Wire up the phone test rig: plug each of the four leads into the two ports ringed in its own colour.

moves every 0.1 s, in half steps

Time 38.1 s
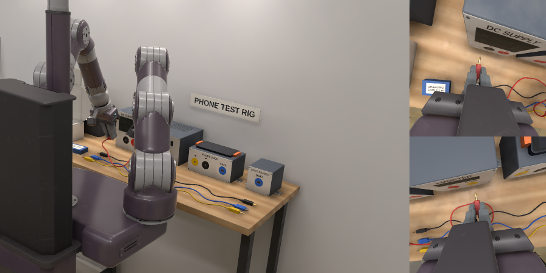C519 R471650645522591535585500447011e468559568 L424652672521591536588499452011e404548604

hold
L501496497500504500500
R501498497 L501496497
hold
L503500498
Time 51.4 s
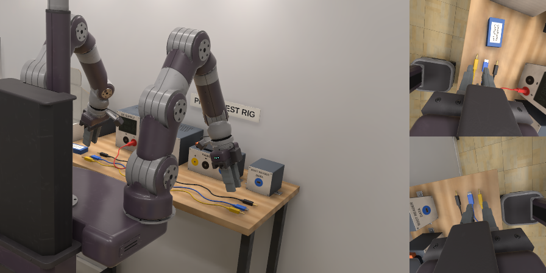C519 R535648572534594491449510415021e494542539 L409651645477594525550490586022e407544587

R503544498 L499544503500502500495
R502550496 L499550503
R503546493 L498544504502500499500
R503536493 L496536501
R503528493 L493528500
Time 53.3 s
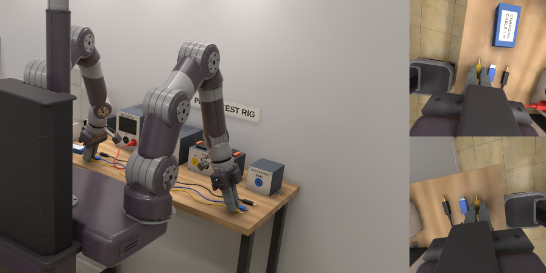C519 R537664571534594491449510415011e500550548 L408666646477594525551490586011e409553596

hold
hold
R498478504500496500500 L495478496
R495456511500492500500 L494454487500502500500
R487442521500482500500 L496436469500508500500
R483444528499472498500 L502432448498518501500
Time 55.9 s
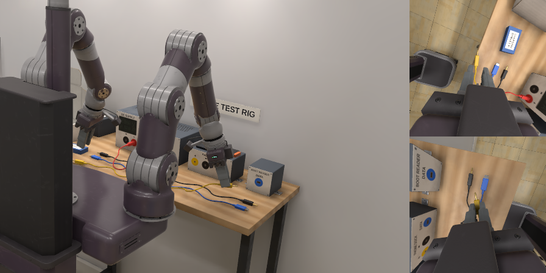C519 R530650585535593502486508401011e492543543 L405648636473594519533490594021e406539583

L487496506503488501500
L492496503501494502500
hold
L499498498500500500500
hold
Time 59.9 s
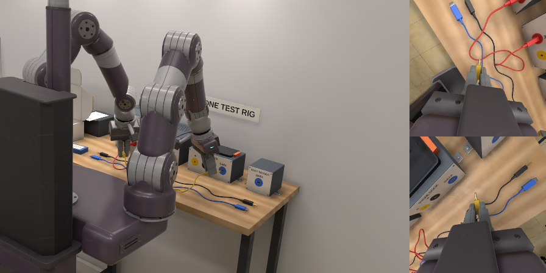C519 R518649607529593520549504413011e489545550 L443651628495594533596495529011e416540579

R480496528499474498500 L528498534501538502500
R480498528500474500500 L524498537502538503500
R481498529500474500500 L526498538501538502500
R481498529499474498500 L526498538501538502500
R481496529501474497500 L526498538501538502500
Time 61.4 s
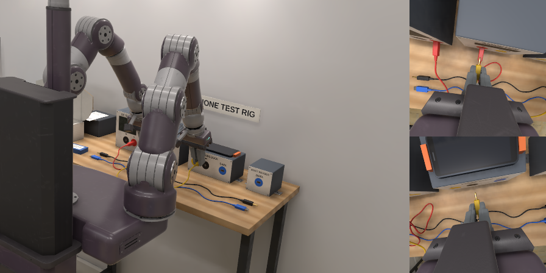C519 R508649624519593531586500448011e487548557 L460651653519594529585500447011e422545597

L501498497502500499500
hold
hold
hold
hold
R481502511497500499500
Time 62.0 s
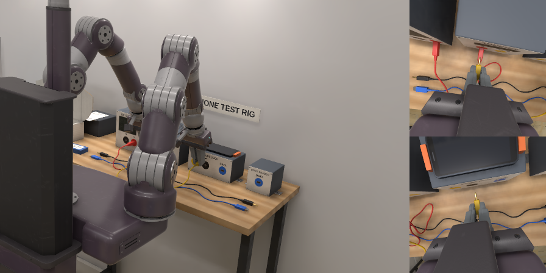C519 R508649624519593531585500448011e487548557 L460651653519594530585500447011e422545597

R461510524496500501500 L499498498
R450520533497500502500
R452526537498502504500
R476526533
R503520527
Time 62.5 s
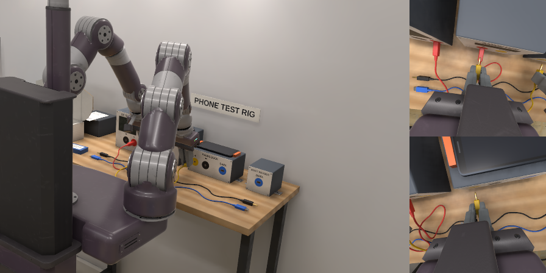C519 R498655633518594528585500447011e483554565 L460651653519594530585500447011e422545597

R516510523
R516502521
R513498520
R517500525
R517500525
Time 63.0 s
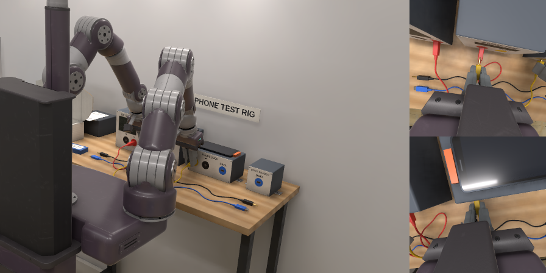C519 R501656637516595526585500447011e485558569 L460651652519594530585500447011e422545597

R518500527
R518500527
hold
hold
hold
R507500507
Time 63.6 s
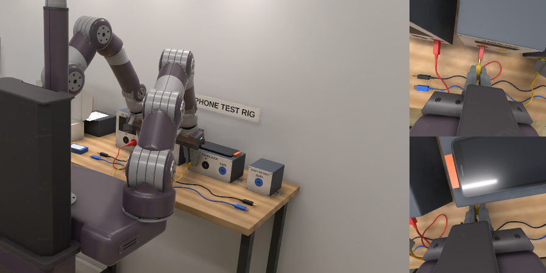C519 R502655638516595526585500447011e486559571 L459651652519593530585500447011e422545597

R499500496505498497500
R498498494
hold
R499498496502500499500
hold
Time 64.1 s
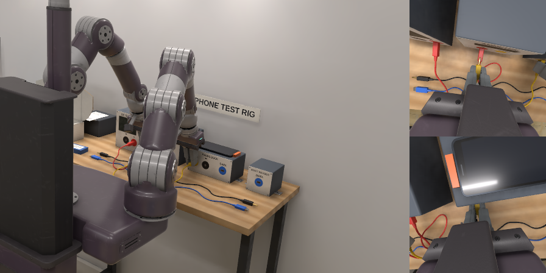C519 R502656638517595527585500447011e485558569 L460651653519594530585500447011e422545597

hold
R498498494502500499512
hold
R499498496
hold
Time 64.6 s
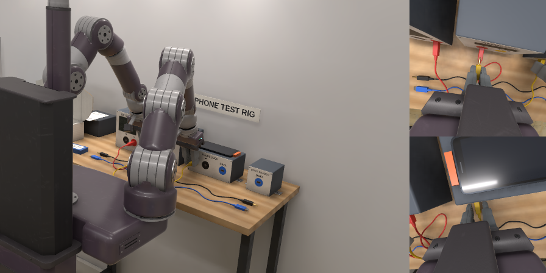C519 R502656638517595527585500447023e485558569 L460651653519594530585500447011e422545597

R499494498
R496476493500498500500
R492454488499496498500
R487442492499486496500
R486440500498472494497
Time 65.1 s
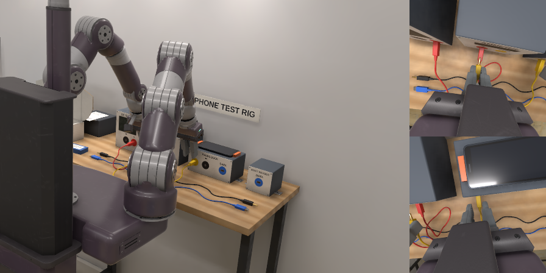C519 R500648637517594528588498452023e484553565 L460651653519594530585500447011e422545597

R486450507496466491500
R489462512496466491500
R489470517498464489500
R491474518499464491497
R490476521499464491500
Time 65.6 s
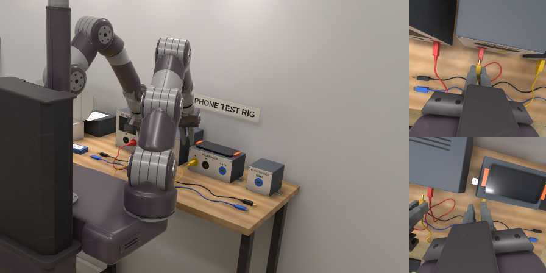C519 R497637640516594531598489483017e482551563 L460651653519594530585500447011e422545597

R491476526501464490500
R491480533502464489500
R491482540502464489500
R491486552503466491500
R493488562503466491497
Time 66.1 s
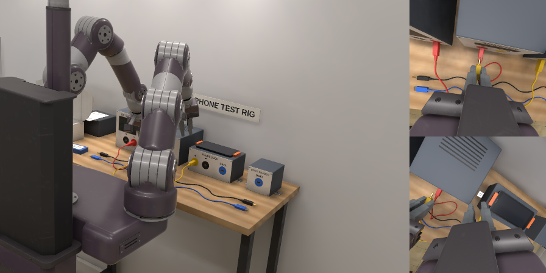C519 R494632653513592537596479519017e482554567 L460651653519594530585500447011e422545597

R495494571503464491500
R495496575506464491500
R495502568507470493500
R496508555506476494500
R498520533504486495500
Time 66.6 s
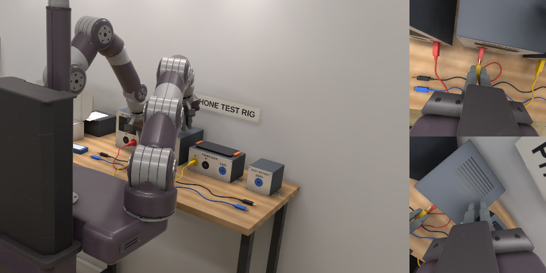C519 R493633671509590542585471544014e483567578 L460651653519594530585500447011e422545597

R501526512503494498500
R501516502
R500498500500500500500
hold
R501498497
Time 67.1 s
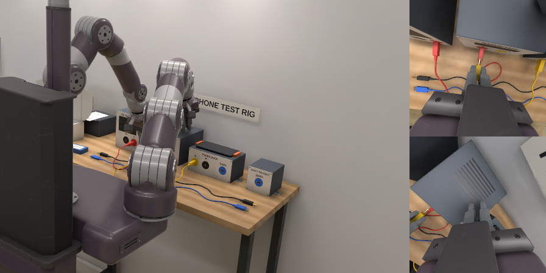C519 R493635671509590542584471545014e483569580 L460651653519594530585500447011e422545597

hold
hold
L520502487
L540510478498500501500
L555518471
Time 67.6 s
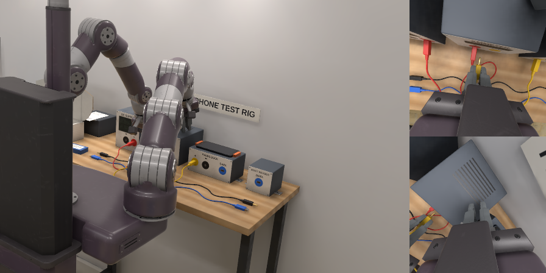C519 R493635671509590542584471545014e483569579 L465653650518594529585500447011e425546597

L559522473498500501500
L545524492
L526520514
L516512523
L513502523
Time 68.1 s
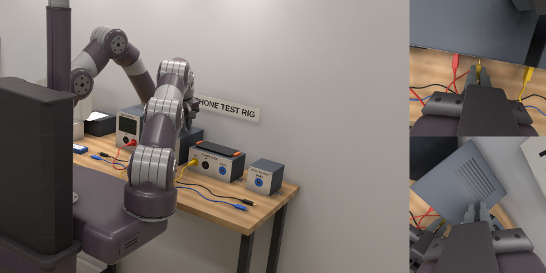C519 R493635671509590542584471545014e483569579 L475658651518594528585500447011e432552600

L512498518
L514498522
L516498523
L514498522
L514498522
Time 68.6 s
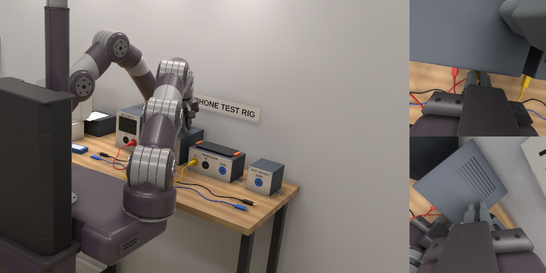C519 R492635671509590542584471545014e483569580 L477658654517595527585500447011e434555603

hold
hold
hold
L511496517507500496500
L514496522508500494500
R501502502 L516496523
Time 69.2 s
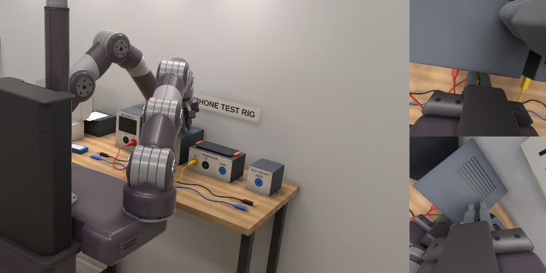C519 R492635670509590542584471545014e483569580 L477658655516595526585500447011e435555603

hold
hold
hold
hold
L506496506505500497500
L499496496503500498500
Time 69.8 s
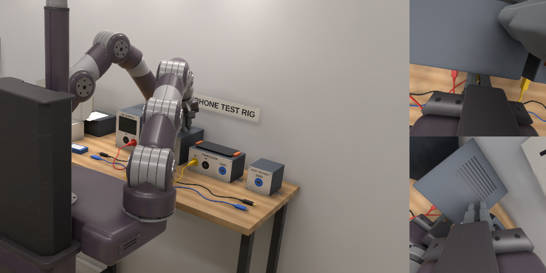C519 R492635671509590542584471545014e483569580 L477658656516595527585500447011e435555603

L497496492
hold
hold
L498496494502500499512
hold
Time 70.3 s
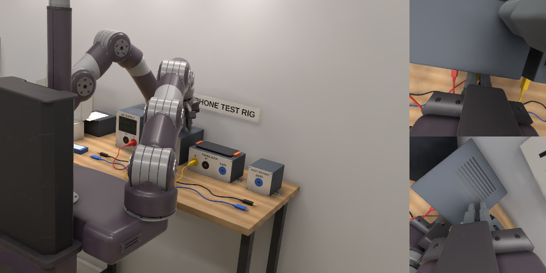C519 R493635671509590542584471545014e483569580 L477658655517595527585500447023e434554602

hold
hold
R502494499 L499496498
R502476496 L494488494500498500500
R504458488500504500500 L488476489500494500500
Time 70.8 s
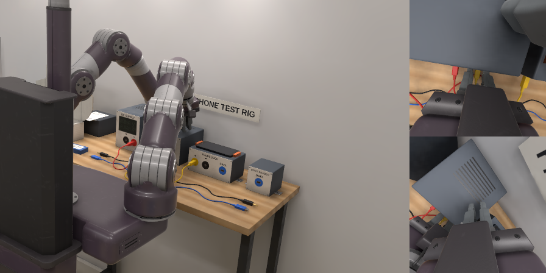C519 R493633671509590542584471545014e483568579 L476657655517594528585500448023e433553601

R514462467499516503500 L479468487500490500500
R524478446501528504503 L475464488501486497500
R530494434499534506500 L472468490501480497500
R534502432496536505500 L468476492500476500500
R534506432496538505500 L469484497500476500500
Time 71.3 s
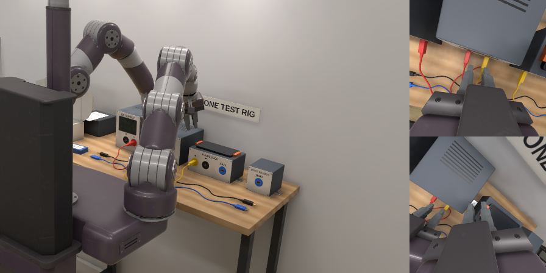C519 R499629658515591539594474523017e484557570 L470649652514594531592499462023e428547596

R533506430497538507503 L468488499499476498500
R533504430499538506500 L469492501501476497500
R533504430499536506500 L472494502502476499500
R531506431499536506500 L472498502502478499500
R530506434499538506500 L472498502502478499500
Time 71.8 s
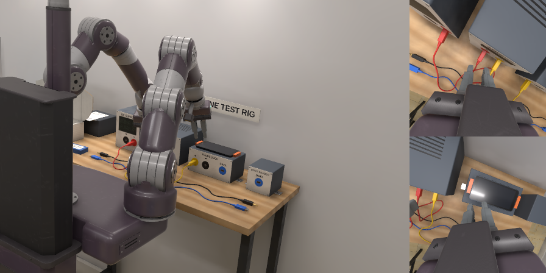C519 R508631640522592532597480490020e485549559 L462648653508594534598497483023e425545595

R531506438499538506500 L471498503502476499500
R530506444499538506503 L471500503500476500500
R529508450501538504500 L471500503502476499500
R528510452502536506500 L471498503502476499500
R526508456502536506500 L472498502502476499500
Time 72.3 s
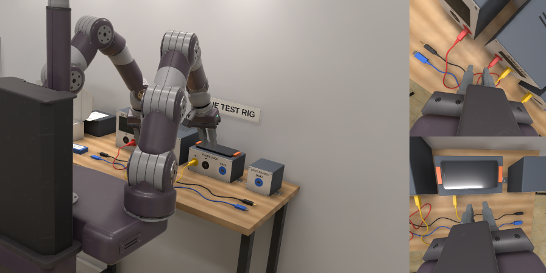C519 R516633625527593525589486456023e487545553 L454648654502593536600496505023e423545594

R525508459501536504500 L472500502502476499500
R525508462502536503500 L471500503502476499500
R524508464503536505500 L471498503502476499500
R524508467503538505500 L472498502502476499500
R524510467502538503500 L472498502502476499500
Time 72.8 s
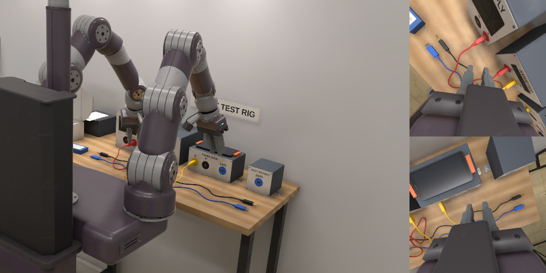C519 R522635616529594518572491431023e489544550 L447648655496593536597494526023e421545594

R524510467504536502500 L471500503502476499500
R523510470505536504500 L471500503502476499500
R523510473504536502500 L471498500502478499500
R523510473504536502500 L472498502502476499500
R522508471504536502500 L471498503502476499500
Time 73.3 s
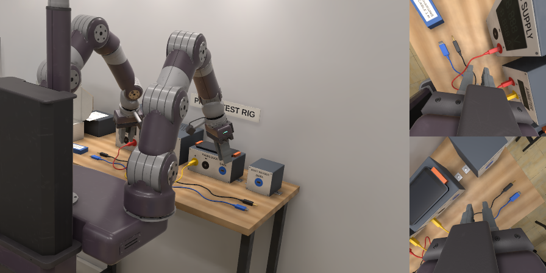C519 R530639608532594510541496409023e492545550 L438648657488593536587492549023e419545595

R523508470504536502500 L472500502500476500500
R522510471506536501500 L471500500500476500500
R523510473506536501500 L471500500503476501500
R523510473506536501500 L469498501503476501500
R524510472504536499500 L472498502502476499500
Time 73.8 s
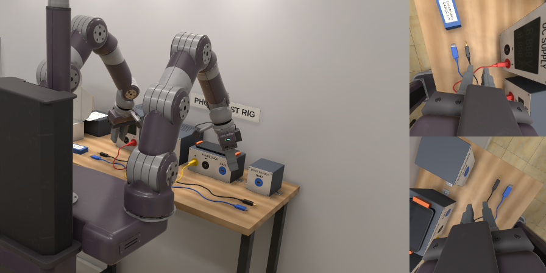C519 R536642601532595504507502400023e495545549 L431649657480592533574492567023e418545596

R522510471504536499500 L472498502502478499500
R522508471506536498500 L472498502503478501500
R523508473506538498500 L472498502503478501500
R523510473504536499500 L476500499503480501500
R523510473504536499500 L480500499501482502500
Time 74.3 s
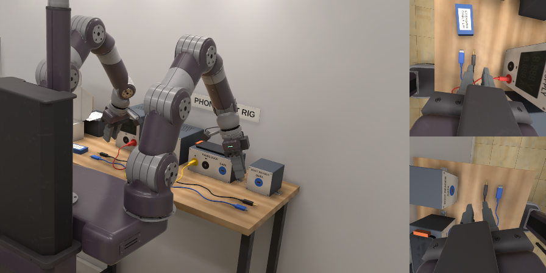C519 R542645593533594497473507404023e498547549 L424649658474592530558490581023e416546598

R521508474505534497500 L483498499500486500500
R516506477503528498500 L488498501500492500500
R511504483503520498500 L490498499500494500500
R508504487502514499500 L492498498502494499500
R506502491502510499500 L494498499502494499500
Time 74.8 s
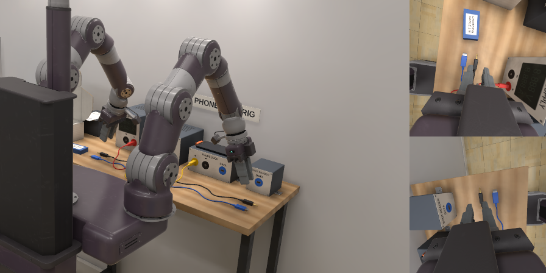C519 R547647588533594493451510413023e500548549 L420649659472592528551489585023e416546598

L496498498
hold
R499498498500500500500
hold
R499500498 L500502500
R501514497 L498514501
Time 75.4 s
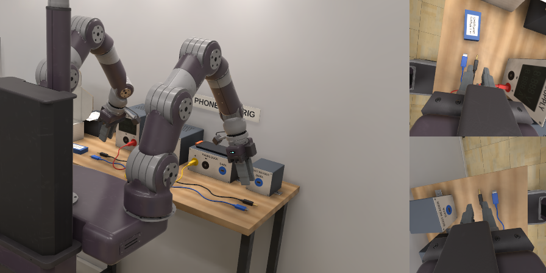C519 R547648588533594492449511415023e501548549 L420649659471592528550489586023e416546599

R501532497 L498530501
R501544497 L499542503
R501548494 L499550503
R503544493 L497544502
R503536493 L494536502
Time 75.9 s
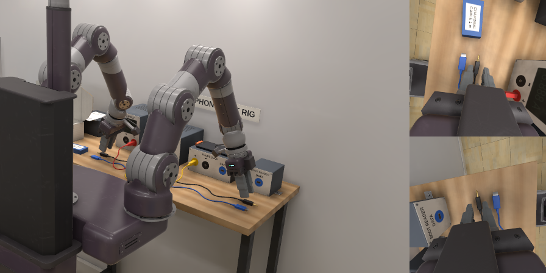C519 R548659587533594492449511414023e504553553 L420660660471592528550490586023e418552605

R504528495 L493528500
R503524493 L493522500
R502514496 L496512501
hold
hold
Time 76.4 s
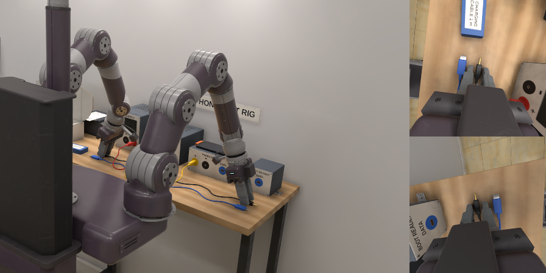C519 R548664587533594492449511414023e506556555 L419665660472592528550489586023e419555608

R501502497500498500477 L500498500501500502477
hold
R502502499
hold
hold
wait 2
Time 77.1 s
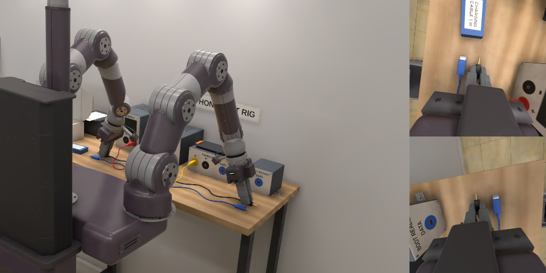C519 R548664586533594492450510414011e506556555 L419665660471591528550489586011e419555608

hold
L502498499
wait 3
R498478504502496499500 L498476501500506500500
R494456509500488500500 L499454506498514501500
R486444512498478501500 L497450507498522501500
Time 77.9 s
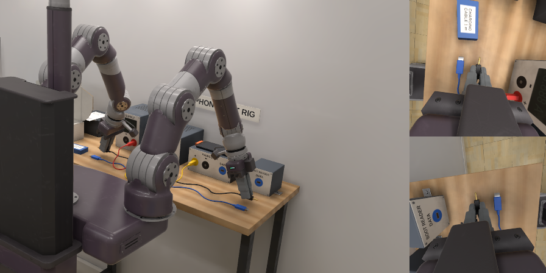C519 R548658588534594494456510411011e504553553 L419659662473591530556490582011e418552606

R479448519497470499500 L497458509498530501500
R475462524497466499500 L497470514499536503500
R473478525497464499500 L498480516499538503500
R473488525498464501500 L498486516499536503500
R475492524498462501500 L497486514499536503500
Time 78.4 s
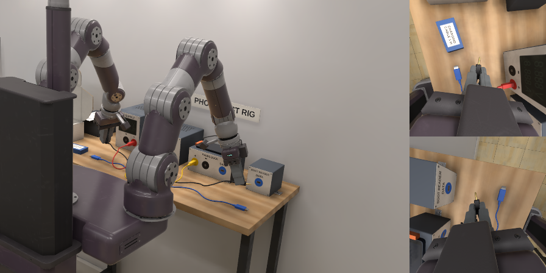C519 R541651595534594503487508401011e498548550 L418653666482591536580492559011e413548602

R475496524500462500500 L496490512499538503500
R472496523499464498500 L498492511499538503500
R472496523497464499500 L497492514499536503500
R475498524497464499500 L497494514499536503500
R475498524499462498500 L499496513499538503500
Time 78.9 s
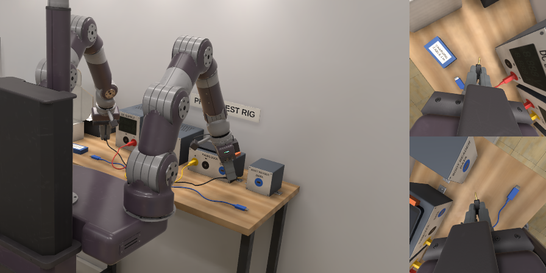C519 R534650602533594513522505403011e496547550 L418652670494591540596495528011e410546602

R472498523499462498500 L499496513501538502500
R472496523500464500500 L498496511501536502500
R472498523498464501500 L498496511502538503500
R472498523499464498500 L499496513502538503500
R474498522499464498500 L499496513501538504500
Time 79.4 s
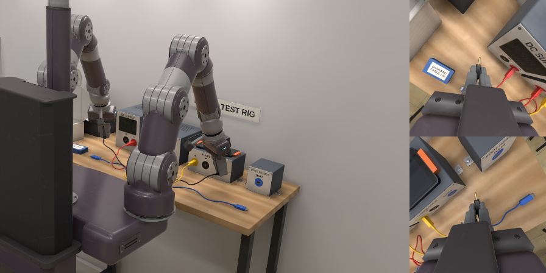C519 R527650609528594522554503416011e493547551 L418651673506591541600497494011e406545605

R474496522499462498500 L499496510501538504500
R474498522499462498500 L499496510501538502500
R474498522501464497500 L499498510501540502500
R476498521501466497500 L499498510501538502500
R478496517499472498500 L498496508501534502500
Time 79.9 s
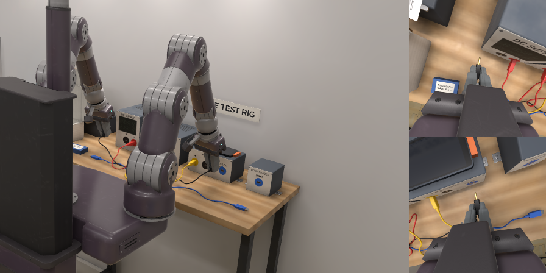C519 R520650615521593529579501438011e492547553 L417651677518591537592499460011e403547607

R484496513500480500500 L500496507504528502500
R488498508500486500500 L501496504503522501500
R493500504500490500500 L498498501501514502500
R496498501500494500500
R499498498 L501498497500502500500
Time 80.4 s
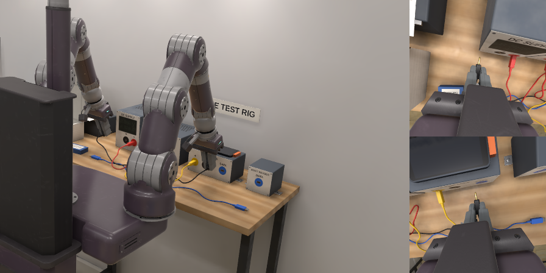C519 R517650617518593530585500447011e492547554 L417651678522591535585500447011e401548609

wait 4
R501498497
R501498494
hold
hold
hold
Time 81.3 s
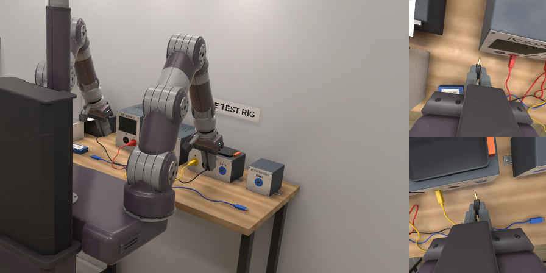C519 R517650617518593530585500447011e492547553 L417651678522591535585500447011e401548609

R484502508 L516502487
R467506519498500501500 L535506477
R454512528 L550510471498502501500
R451518535498498501500 L556516472
R471524532 L544522487
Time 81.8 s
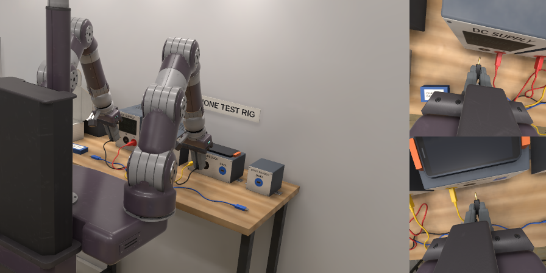C519 R508653624518594528585499447011e488550559 L428654672521591534585500447011e406548608

R493526526 L528524506
R507516522501500502500 L517514518
R513504520 L513502520
R514498517 L512496518
R513496516 L511496517
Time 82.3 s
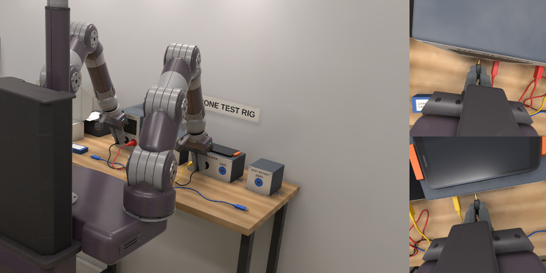C519 R509656629517595527585500448011e489554564 L432657677522592534585500447011e409552612

R517496525 L515498519
R522498533 L517498522
R527498540 L521498527
R529498543 L521498527
R516502523 L517498522
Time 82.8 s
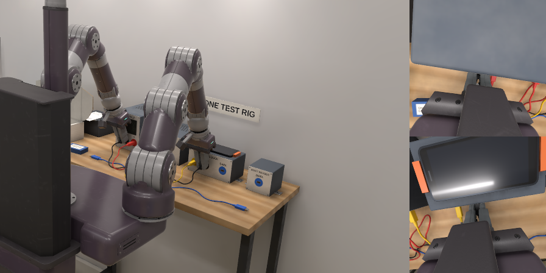C519 R511656633517595527585500448011e491557567 L433657680521592533585500447011e410554615

hold
hold
R516500523508500497500 L517498522506500498500
R518500527509500496500 L519498526508500497500
R519500528509500496500 L521498527
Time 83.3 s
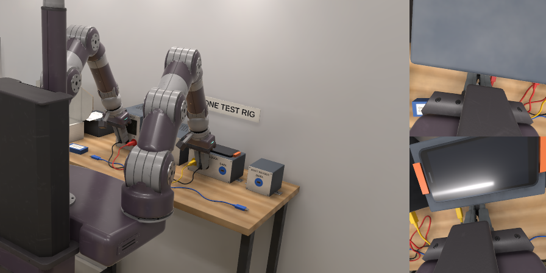C519 R512656633517595528585500447011e491558568 L434657680520592533585500447011e411554615

R519500528509500496500
hold
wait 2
R514500517 L514498517
R509500511505500497500 L508498509503500498500
R503500501503500498500 L503498501
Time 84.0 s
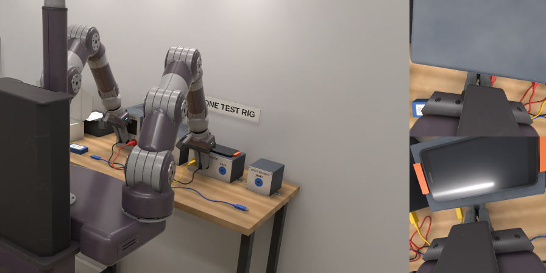C519 R512656633518594528585500447011e491557567 L434657680521592533585500447011e411554615

R501500494502500499500 L501498494502502499500
R500498493 L500498493500502500500
hold
hold
R500500493500500500512 L501498494500500500512
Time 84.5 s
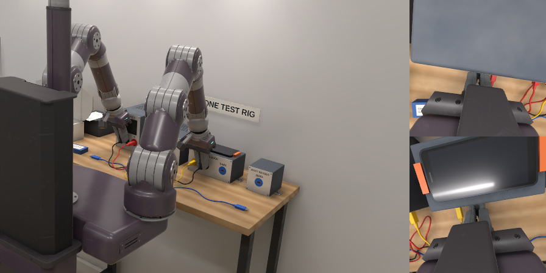C519 R512656633518594529585500447011e490556566 L434657680521592534585500447011e410553614

hold
L499496496
hold
R501494497 L498494497
R500478486500506500500 L494480487500494500500
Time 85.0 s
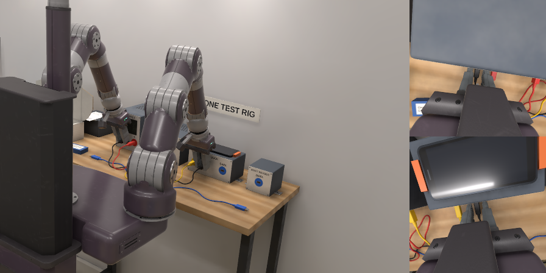C519 R511656632518594529585500447023e490555565 L434657679521592534585500447023e410553613

R501460468501512502500 L486464476500486500500
R506454455501522502500 L482460469499476498500
R513460448501532502500 L479466468497468499500
R522474450498536501500 L481478472496464501500
R527488453498538501500 L483486475496462501500
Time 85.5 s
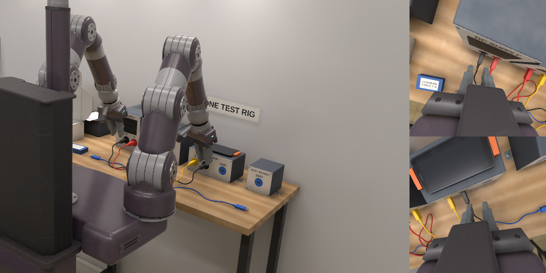C519 R514646621523594525571502429023e489548556 L429649672513592536595499468023e409545604

R528496455499538503500 L484492477497460499500
R526500456499538503503 L484494477497462499503
R528502455498538501500 L484496477497462499500
R526500456499538503500 L486498478497462499500
R527500458499536503500 L486500478496462498500
